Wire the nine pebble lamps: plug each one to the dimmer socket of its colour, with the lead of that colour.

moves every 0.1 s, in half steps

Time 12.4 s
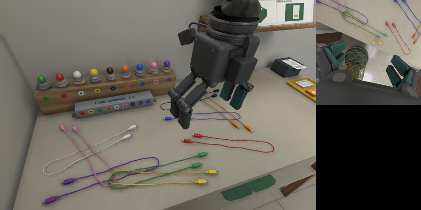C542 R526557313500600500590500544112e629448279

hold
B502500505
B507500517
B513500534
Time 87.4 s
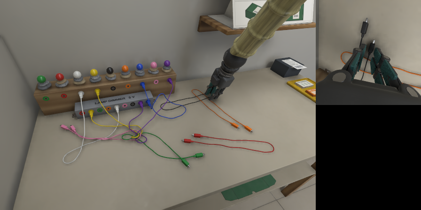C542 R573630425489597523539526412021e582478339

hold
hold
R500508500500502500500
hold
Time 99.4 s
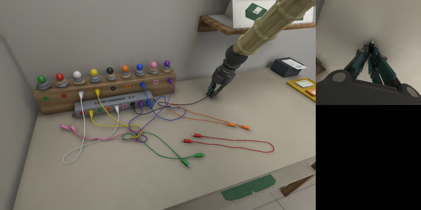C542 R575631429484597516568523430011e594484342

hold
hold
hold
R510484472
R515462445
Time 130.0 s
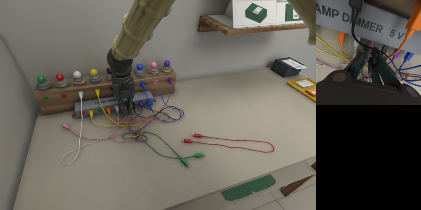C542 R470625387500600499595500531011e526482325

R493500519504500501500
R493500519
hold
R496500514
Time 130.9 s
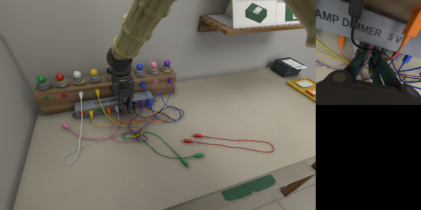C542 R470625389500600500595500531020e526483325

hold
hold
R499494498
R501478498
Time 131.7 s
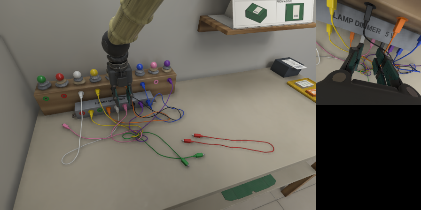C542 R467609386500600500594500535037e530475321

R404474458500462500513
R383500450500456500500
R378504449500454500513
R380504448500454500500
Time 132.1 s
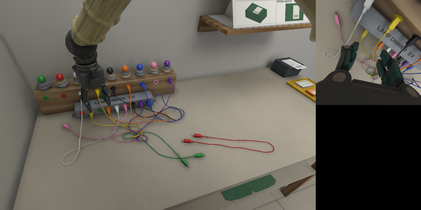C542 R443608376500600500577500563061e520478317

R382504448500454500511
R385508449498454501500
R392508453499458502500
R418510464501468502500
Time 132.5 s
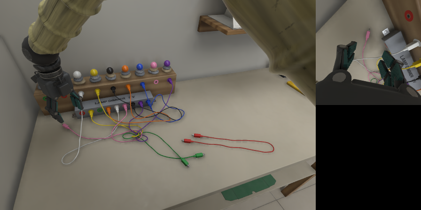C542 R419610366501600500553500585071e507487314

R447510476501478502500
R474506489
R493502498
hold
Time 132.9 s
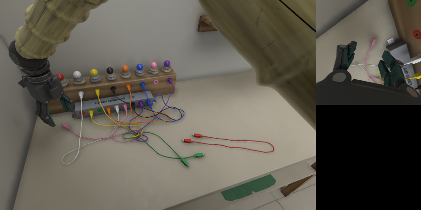C542 R414611363500600500547500588071e503491313

hold
R503514510500506500460
R506530519500512500460
R505546517500510500460
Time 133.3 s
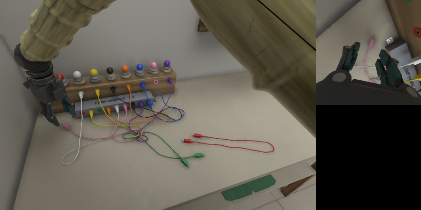C542 R415615366500600500552500585043e502493314

R504552507500504500469
R502554499500502500500
R499552498e491534513
R500546500
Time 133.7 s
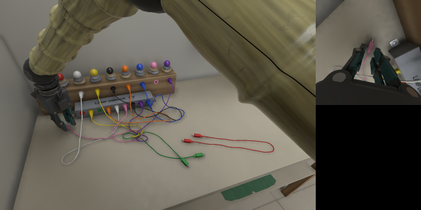C542 R415627366501600499553500585024e500500317

R502538501
R499522498
hold
hold
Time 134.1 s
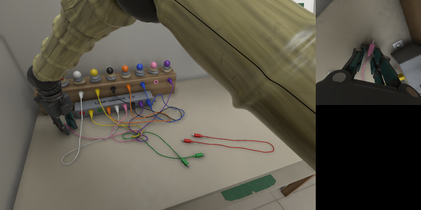C542 R415631366500600500553500585024e499504318

R502498499500500500476
hold
R500500500
hold
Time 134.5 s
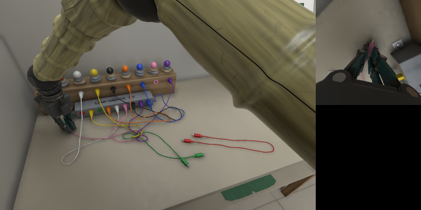C542 R415631366500600499553500585011e499504318

hold
hold
R500480500
R500456500
R500426500
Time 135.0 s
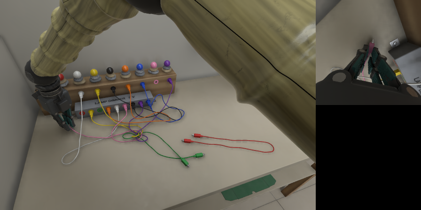C542 R415625367500600500553500585011e500501317

R504410501
R526414511500506500500
R552432522500512500500
R584458535500518500500
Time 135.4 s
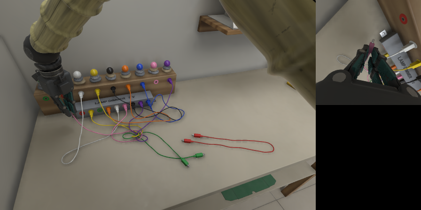C542 R423608370499600500558500581011e507488315

R606482546499522498500
R615494549499524498500
R615494549499524498500e570466525
R614494547500526500500
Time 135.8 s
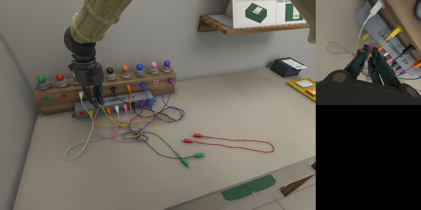C542 R447607380500600500572500570011e521479320

R614494547500526500500
R617494549499524498500
R614494547499524498500
R615494549499524498500
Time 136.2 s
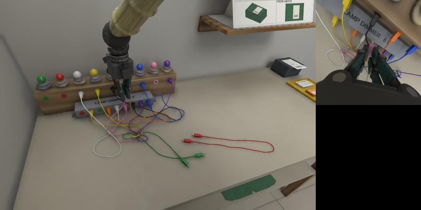C542 R472606391500600499584501555011e536474324

R615494549501526498500
R614494547501526498500
R612496548500524500500
R605502550500522500500e563500521
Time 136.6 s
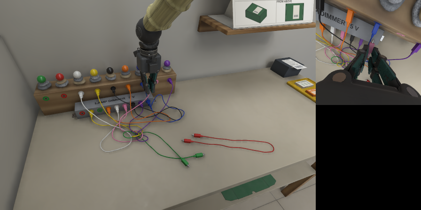C542 R497605402499600499592501538011e549471327

R593510552499520498500e549510523
R554522547501514498500e520522523
R515528535e499530523
R497518518e491520513
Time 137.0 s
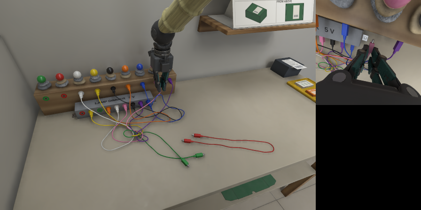C542 R506610411500600499595500531011e556475333

Re495506504
R499496498
hold
hold
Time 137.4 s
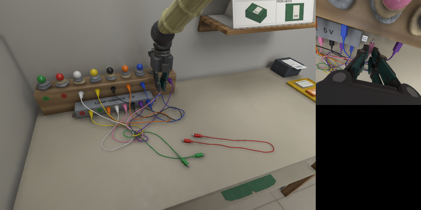C542 R506610411500600500595500531011e555476333

hold
R498500499
hold
hold
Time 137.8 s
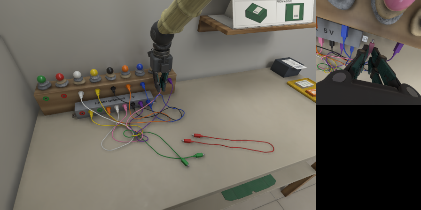C542 R506610411500600500595500531011e555476333

hold
hold
R498498507
R494500514
R493500517
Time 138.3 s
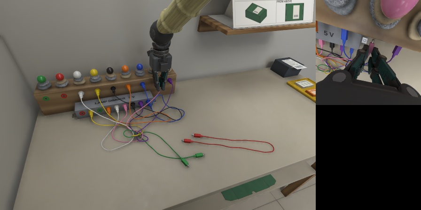C542 R505610413500600500595500531011e555477334

R494500516
R494500516
R493500517502500501500
R493500519
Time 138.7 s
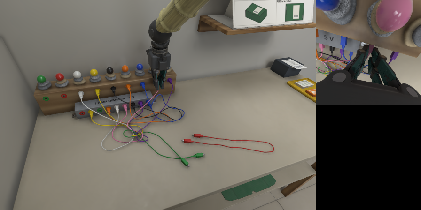C542 R504610416500600500595500531011e554479335

R494500514
hold
hold
R498500507
R501502502505500503517
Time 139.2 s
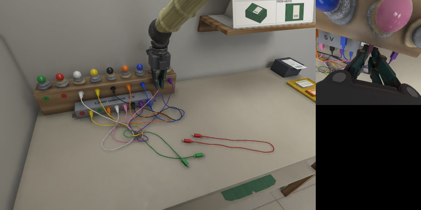C542 R504610416500600499595500531011e554480336

R500500500
hold
hold
R499494496
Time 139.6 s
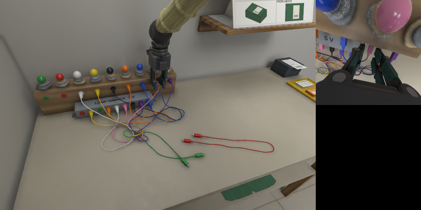C542 R504611416499600501595500531028e554479335

R500480494500500500500
R504466486498502499500
R517462453498510499503
R530468418499522498510
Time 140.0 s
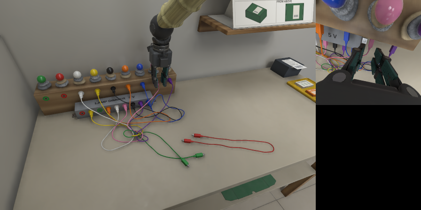C542 R506605412500600500596500528029e556473331

R538488397500546500500
R542508389500568500508
R543520387499580498500
R544520389499582498507
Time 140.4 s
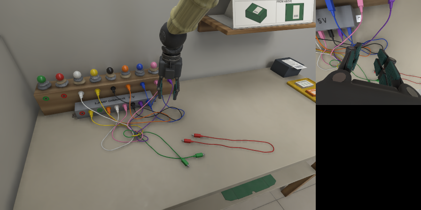C542 R515606389499600500599501484047e551459317

R545520386500580500500
R547518386498580501508
R546520388498580499500
R542520389498578499507
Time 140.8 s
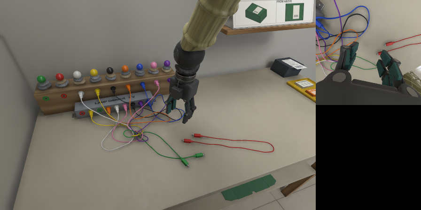C542 R525610365499600500572501430062e543451304

R541520392499576498500
R541518400499570498500
R531514424500556500503
R519508451498536501500
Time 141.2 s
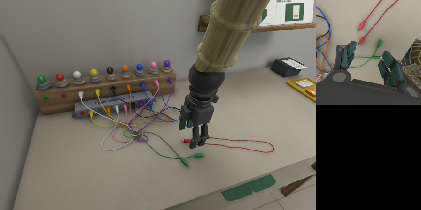C542 R533614344499600501528501404073e538447295

R509504474498518499500
hold
hold
hold
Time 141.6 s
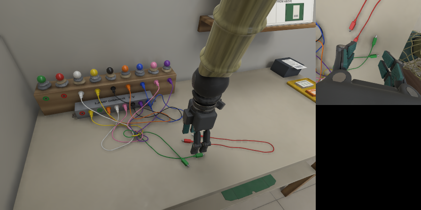C542 R534615341500600500520500402072e537447293

hold
hold
R505516494500500500460
R509536489500500500460
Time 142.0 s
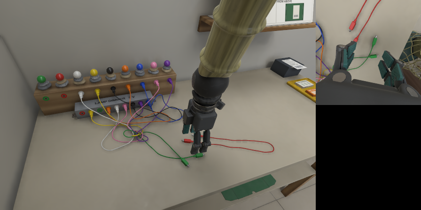C542 R534616340500600500520500402072e537448295

R512560486501498502460
R514572485
R511564488500500500500
R505546494
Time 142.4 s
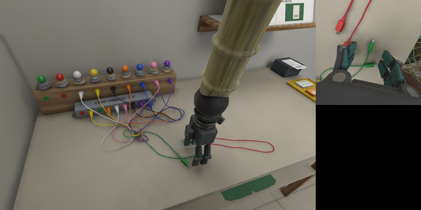C542 R537630338500600500521500402063e540456308

R499522498500500500461
hold
hold
hold
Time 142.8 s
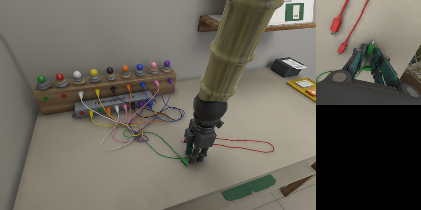C542 R537632338499600500521500402024e540458311

R500502500500500500476
hold
hold
hold
hold
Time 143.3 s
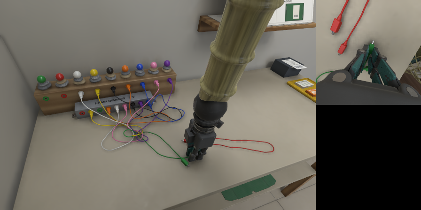C542 R537632338499600500521500402011e540458311

hold
R499480498
R494456500500498500500
R470432511500486500500e485456436
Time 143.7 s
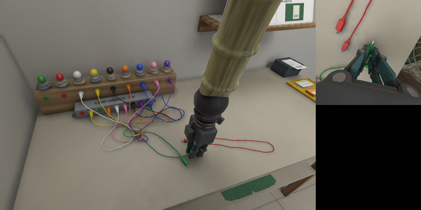C542 R536627338499600500523500403011e540455307

R440424524499470498500e472460427
R411444539499454498500e461482447
R391474547500444500500e458508479
R381490550500438500500
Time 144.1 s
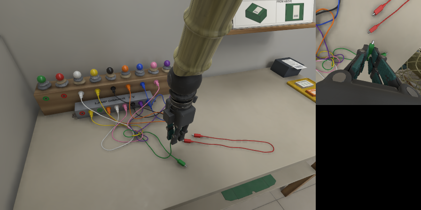C542 R516616347501600500556499417011e532451296

R381488550501438502500
R381486548499438502500
R381488550499438502500
R384490551501438502500
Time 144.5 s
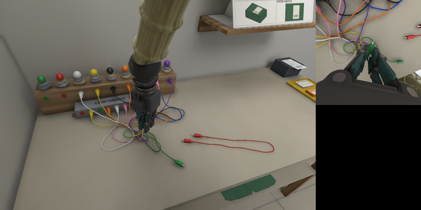C542 R491614357501600499587499451011e525457298

R383490550501438502500
R383488548501438502500
R381488548501438502500
R379488551501438502500
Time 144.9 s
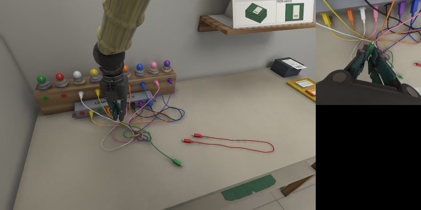C542 R465611368501600499600499496011e519465305

R385492549501440502500
R402508542501450502500
R424528531501462504500e482562543
R458548519501478504500
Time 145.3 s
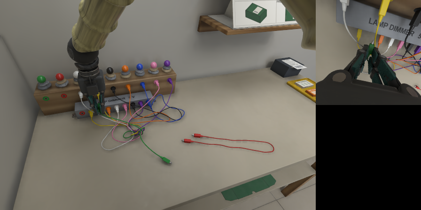C542 R446614376501600500596499530011e514478313

R488560508501492502500
R500560500
R501550498
R502528499
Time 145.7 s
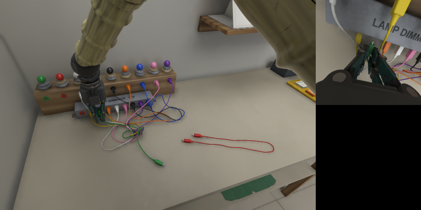C542 R445626377500600500595500531011e511487317

hold
hold
hold
hold
hold
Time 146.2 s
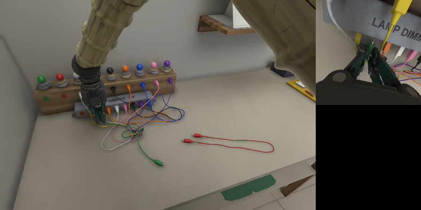C542 R445626377500600500595500531011e511487317

hold
R502500499
hold
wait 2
R499498502
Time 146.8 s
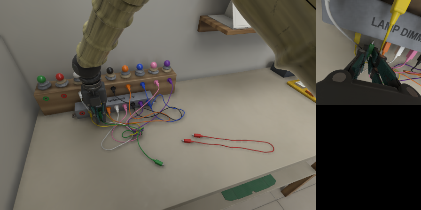C542 R445626377500600500595500531011e511487318

R497498505
R495498510
R494500514
R493500519
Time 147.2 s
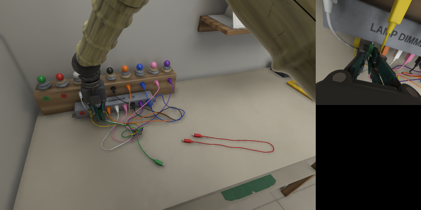C542 R445626379500600500595500531011e510489318

R493500519502500501500
R493500519
R493500519
hold
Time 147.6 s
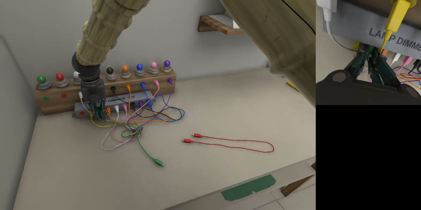C542 R444626381500600499595500531011e510490319

hold
R498500507
R501500502502500501511
R500500500502500501500
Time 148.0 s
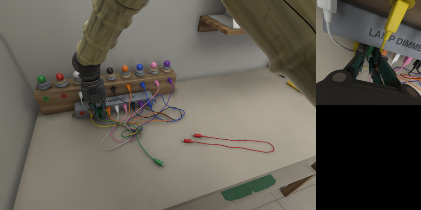C542 R444626381500600500595500531022e510490319

hold
hold
R499496498
R501480498
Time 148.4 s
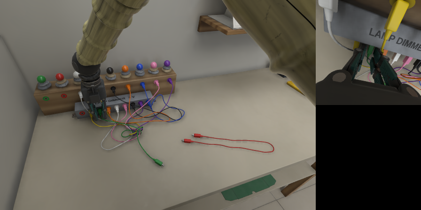C542 R444625381500600501595500531022e510489319

R501458496
R502430493
R508416485498502499503
R531434464498518499500
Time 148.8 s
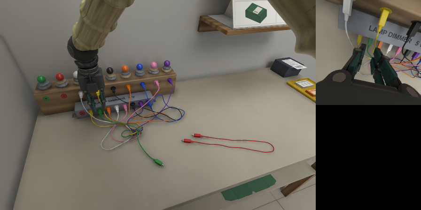C542 R446611378500600500596500529025e514481315

R554464442500538500508
R565488439500558500500
R564500449500576500506
R562508456499584498500
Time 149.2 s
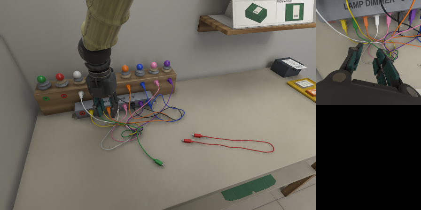C542 R459609367499600500598501482038e516468304

R563510458499584498506
R562508456499584498500e486474452
R564506456500584500506e486476454
R563508458500582500500
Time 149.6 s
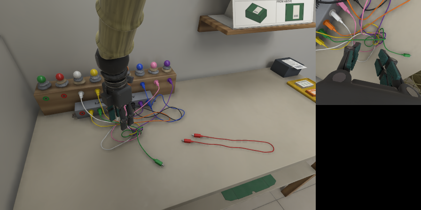C542 R473611357499600500569501427051e512461292

R562508456499584498506
R562508456499584498500
R562508456500584500506
R562508456500582500500
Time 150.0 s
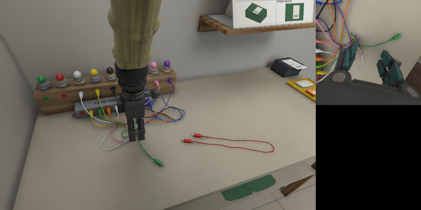C542 R486613348499600501512501401064e508458282

R562508456499582498506
R559506459499580498500
R555506461499574498500
R543506470500556500500
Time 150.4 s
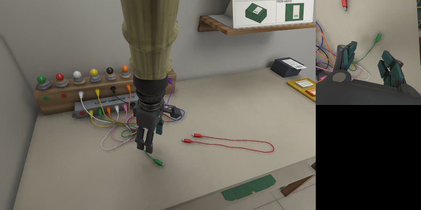C542 R499614339500600500456500410070e504457273

R529504479500538500500
R514502492499520498500
R503500497499506498503
hold
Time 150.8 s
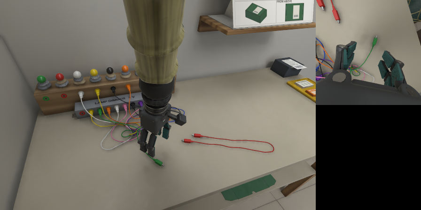C542 R501615338500600500445500417073e503457271

hold
hold
hold
R500518492500500500460
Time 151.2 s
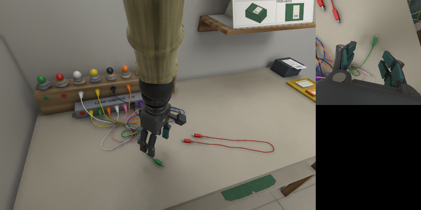C542 R501615338500600500445500416073e503457271

R500538485500500500460
R500558479500500500460
R500570479500500500471
R499564484
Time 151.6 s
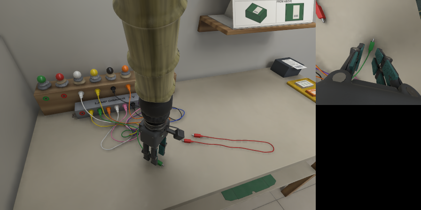C542 R501628333500600500445500416033e502462279

R500546494
R499524498
hold
hold
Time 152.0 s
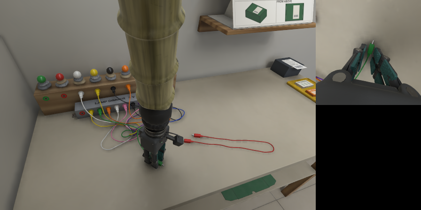C542 R501632333500600500445500416024e502465284

R500504500500500500477
hold
R502502499
hold
hold
